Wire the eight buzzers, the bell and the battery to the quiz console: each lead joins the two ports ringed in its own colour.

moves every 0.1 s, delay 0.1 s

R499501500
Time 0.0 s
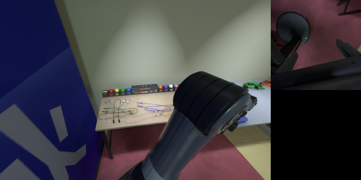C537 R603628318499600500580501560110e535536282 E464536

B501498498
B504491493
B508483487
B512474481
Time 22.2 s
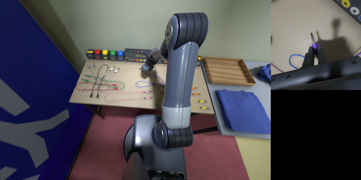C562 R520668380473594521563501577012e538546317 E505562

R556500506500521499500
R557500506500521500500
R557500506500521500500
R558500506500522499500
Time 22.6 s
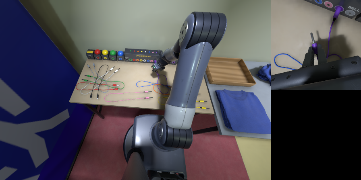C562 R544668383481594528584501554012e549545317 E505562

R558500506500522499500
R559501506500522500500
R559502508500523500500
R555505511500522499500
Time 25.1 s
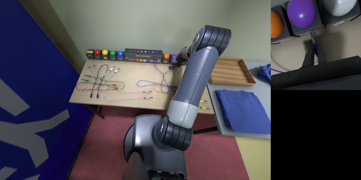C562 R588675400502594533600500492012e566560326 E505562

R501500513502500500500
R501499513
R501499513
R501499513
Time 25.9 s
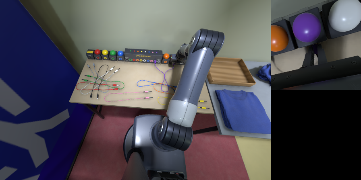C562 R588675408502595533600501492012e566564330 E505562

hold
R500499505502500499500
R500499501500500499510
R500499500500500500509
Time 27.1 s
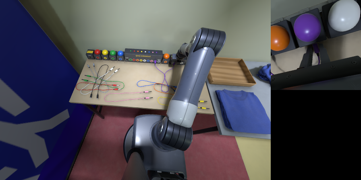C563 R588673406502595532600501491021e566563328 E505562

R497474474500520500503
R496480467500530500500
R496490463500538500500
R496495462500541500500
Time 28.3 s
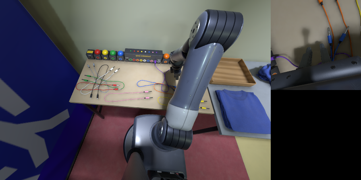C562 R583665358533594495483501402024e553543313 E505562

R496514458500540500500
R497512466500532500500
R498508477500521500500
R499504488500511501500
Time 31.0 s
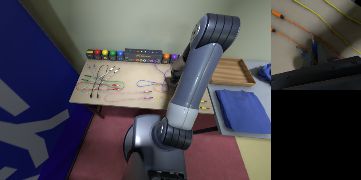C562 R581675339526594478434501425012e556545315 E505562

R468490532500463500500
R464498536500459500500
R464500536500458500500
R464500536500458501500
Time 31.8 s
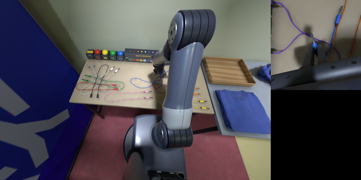C562 R552668368532594514541500409012e537543314 E505562

R464500536500458501500
R465501538500457500500
R468504538500459500500
R476511538500465500500
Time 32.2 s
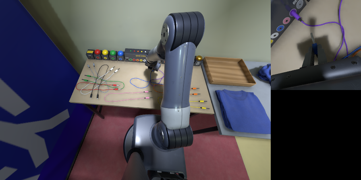C562 R536668384517594530587500451012e533546317 E505562

R485518535500472501500
R495516525501483501500
R500511514501492500500
R501505505
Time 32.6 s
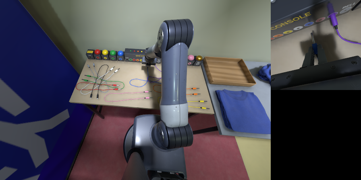C563 R529674399503594534600501490012e533554325 E505562

R501502501500499500500
hold
hold
R503502503503500500500
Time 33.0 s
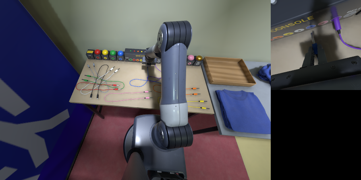C562 R529675401502594534600501493012e533556326 E505562

R504503507506500500500
R503503509
R502501510
R502501511
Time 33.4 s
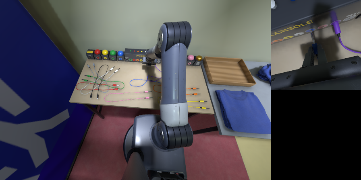C562 R530676404502592539600501493012e534557327 E505562

R501501512501500500500
R502500513502501499500
R502499513
R502499513502500500500
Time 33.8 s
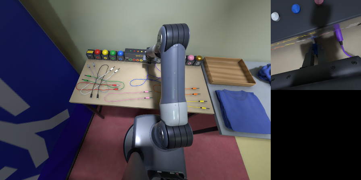C562 R530676409503592539600500493012e534560330 E505562

R502499514
R502499516
R502499514
R501499511
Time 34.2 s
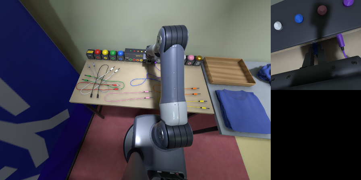C562 R531676412502592539600500493012e534562331 E505562

hold
hold
R501499505502500500500
R501499500500500500510
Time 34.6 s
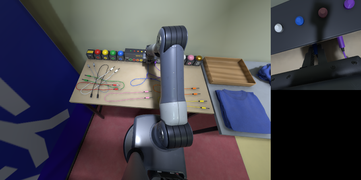C562 R531676413502592538600500493012e534562332 E505562

hold
hold
R500501498
hold
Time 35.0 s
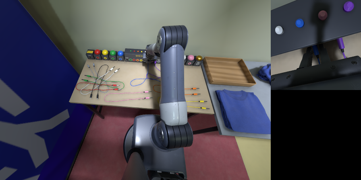C563 R531676412502593538600500493022e534562331 E505562

hold
hold
R500494497500501500500
R501486493500502500500
R505477484500507500500
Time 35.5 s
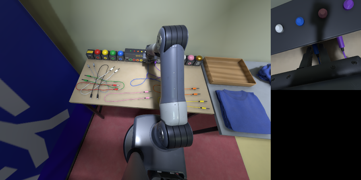C563 R530675412503592538600500492022e534561330 E505562

R511474476500514501500
R521480469499522501500
R531489464499530500503
R535495462499533500500
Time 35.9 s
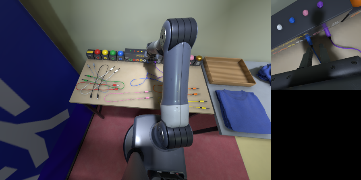C562 R537664401512593536594501467022e535549321 E505562

R537496459499535501500
R538498458499536501500
R539500456499537500500
R540503456499536500500
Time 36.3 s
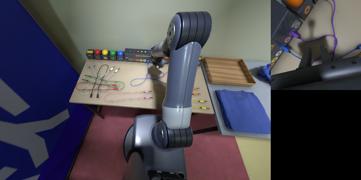C562 R553663383527593524565501424025e539543315 E505562

R540507455500536501500
R540511455500535501500
R539512456499534501500
R538513458499532501500
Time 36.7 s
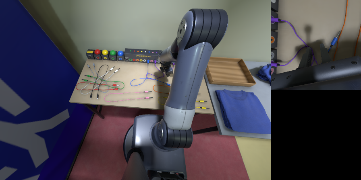C562 R568665366534594509524501403025e545542313 E505562

R534513462500528500500
R525510471500521500500
R516506481500513500500
R508503490500507500500
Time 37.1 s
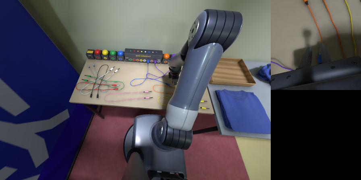C562 R582670351534594495483501401025e553542313 E505562

R502502497
hold
hold
R494504502495503501500
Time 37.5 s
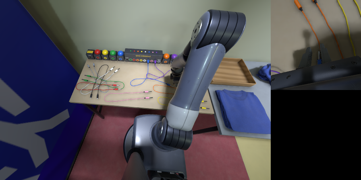C562 R584671348533594493477501403025e554543312 E505562

R488507505489506503496
R486509508487507504500
R486509507487508505497
R486508506487508505500
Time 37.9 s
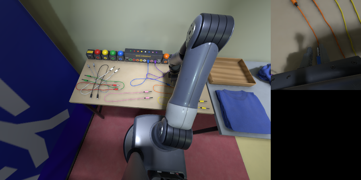C562 R580673350529593478470487405021e553548319 E505562

R485508506487507505500
R485508506488507505500
R486508506489507506500
R492509502493505504500
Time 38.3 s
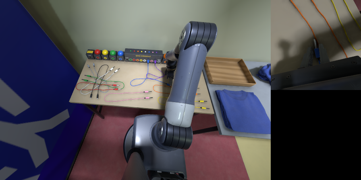C562 R573676354517588456461465415020e553560329 E505562

R497509498498502501497
R499506497500500500500
R500503498
hold
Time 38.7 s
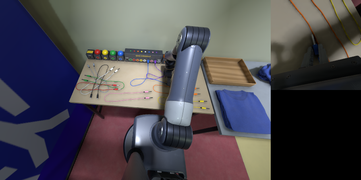C562 R571679354514586451459460418017e554563331 E505562

hold
R500501499500500500483
hold
hold
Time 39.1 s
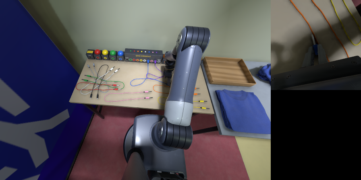C562 R571679354514586451459460418013e554563331 E505562

hold
R501501500502500499500
R502500502507500497500
R503499505513500494500
R503499506516500492500
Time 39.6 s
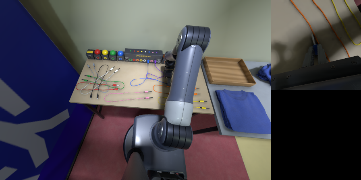C562 R571679354516588455458465416012e553561330 E505562

R503499505516500491500
R502501503516500492500
R501501501515500493510
R500501499510500495508
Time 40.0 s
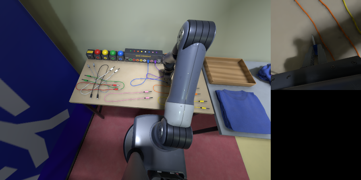C562 R572679357528594480455494411012e549552324 E505562

hold
hold
hold
R499503500
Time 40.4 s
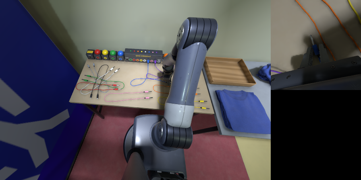C562 R572679357531594485455501410020e549552323 E505562

R497506501
R497507501
R499506500
hold
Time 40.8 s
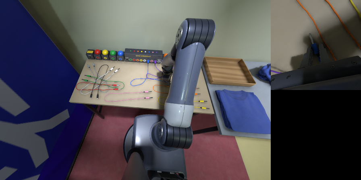C562 R571681357531594485456500410020e548553324 E505562

hold
R500503499500500500480
hold
hold
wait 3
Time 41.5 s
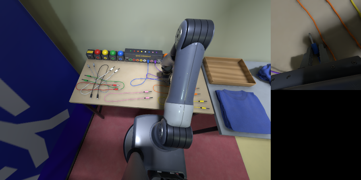C562 R571681357531594485456500410019e548553325 E505562

hold
hold
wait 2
R500494502501499500500
R497485503501497500500
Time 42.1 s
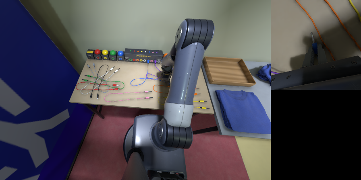C562 R571681357531594484456500410012e548552324 E505562

R487474504501492500500
R476469508500487500500
R463477513500481500500
R454490517500477500500
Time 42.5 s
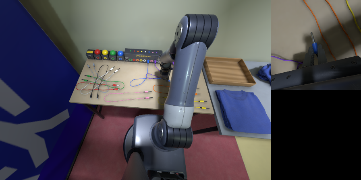C562 R565671359533594489466501406012e544547318 E505562

R448498518500475500500
R447500519500474501500
R447500520500474501500
R446500520500473500500
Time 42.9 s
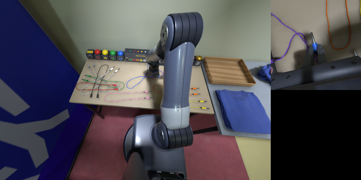C562 R544668367535594501503500400012e532546317 E505562

R445501520500473500500
R446500520500473501500
R445500520500473501500
R445500519500473501500
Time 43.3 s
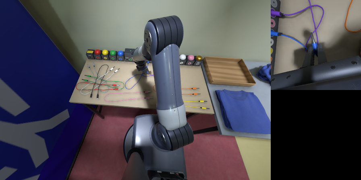C562 R517668378530594516547500412012e517550317 E505562

R444500520501472501500
R445500520501472501500
R443500521500472500500
R443500521500472500500
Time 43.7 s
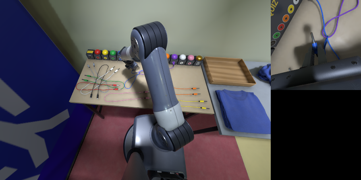C562 R496668386522594526576500435012e510553317 E505562

R444501522500471501500
R447503524500471501500
R460510528501475501500
R476517529501481501500
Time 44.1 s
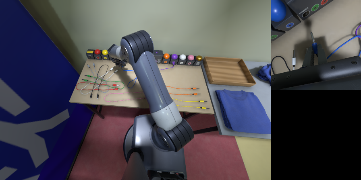C562 R471668396509594532596500473012e501562320 E505562

R491516523500488500500
R499511514500494500500
R502505505501498501500
R501502501
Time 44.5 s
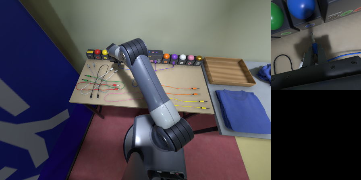C563 R465675406502594533600500493012e499573326 E505562

hold
R501500499500500500500
R501500499
R502501503
R503502507500499500500
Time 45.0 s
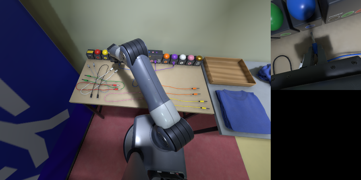C562 R465675406502594534600501493012e499573326 E505562

R503501510
R502500511
R502500512
R502500512
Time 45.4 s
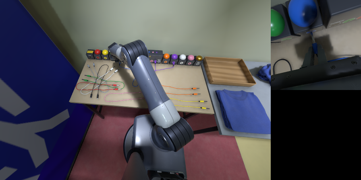C562 R465675411502594534600500494012e500577329 E505562

R502500512502500500500
R501499513
R501499512
R501499513502500501500
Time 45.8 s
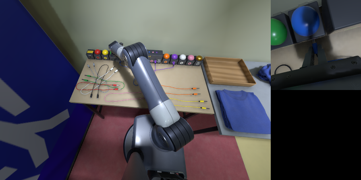C562 R466675416502594534600500494012e500581331 E505562

R501499513
R501499511
R501499510
hold
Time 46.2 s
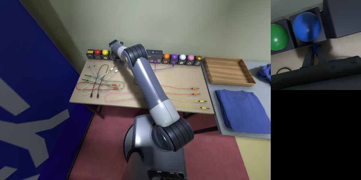C562 R466676418502594534600500493012e500583332 E505562

hold
R500499505501500501500
R500499500500500501510
R500499499500500500509
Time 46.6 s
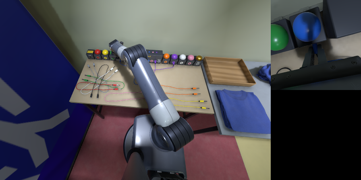C562 R466675418502594533600500493012e500583332 E505562

hold
hold
hold
hold
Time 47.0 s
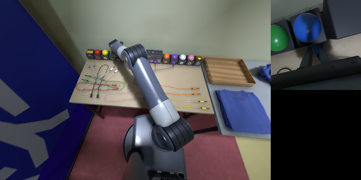C563 R466675418502594533600500493021e500583331 E505562

R501500499
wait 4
R501500499
hold
hold
R501493496
R502484492500501501500
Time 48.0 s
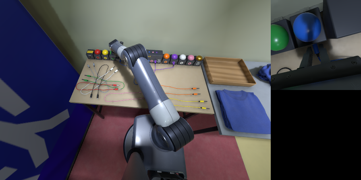C563 R466675418502594533600500493021e500583331 E505562

R510476486500505501500
R520475481500508500500
R534482478500511500500
R544493478500513500503
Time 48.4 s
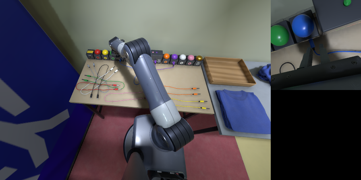C563 R470666412504594533599501487021e503571327 E505562

R550497477500514500500
R550498477500514500500
R552498477500514499500
R553498476499515499500
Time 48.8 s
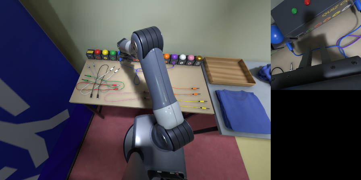C562 R490664403510594532594501467024e512558322 E505562

R553497475500516500500
R555498475500516500500
R556499475500515500500
R557500474500515500500
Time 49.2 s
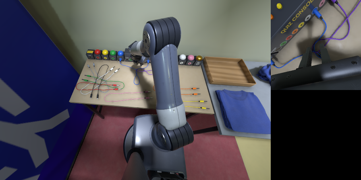C562 R513663392517594529584501446024e521549318 E505562

R558500473500516499500
R558501473499516499500
R560502473499516500500
R560503473500516500500
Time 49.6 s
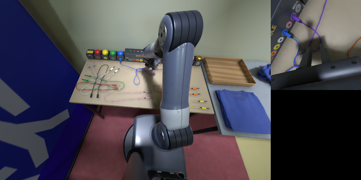C562 R538662381524594524570501428024e532543314 E505562

R560504473500515499500
R560505473500515499500
R559506473500515500500
R559507473500515500500
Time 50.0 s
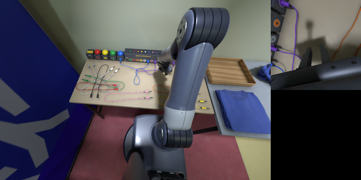C562 R564664370529594518551501414024e544540311 E505562

R560507473500514499500
R559508473500514499500
R559508473500514499500
R559508473500514499500
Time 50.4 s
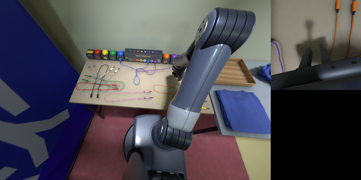C562 R589667358532594511531501405024e557540309 E505562

R556507474500514500500
R550506477500513500500
R539506482499510499500
R526504488499506499500
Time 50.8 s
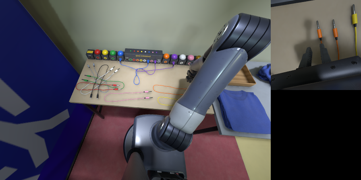C562 R613670347533594505511501401024e571543307 E505562

R512502494
hold
hold
hold
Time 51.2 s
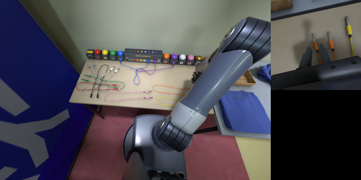C562 R620671344534594502506500400024e575544306 E505562

R500501500
R500501501
R499501501
hold
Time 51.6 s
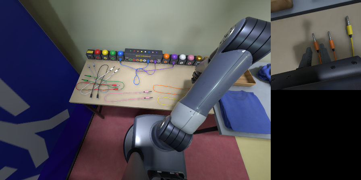C562 R620671345534594502506500400024e575545306 E505562

hold
hold
R501511500
R502520500
R503524500
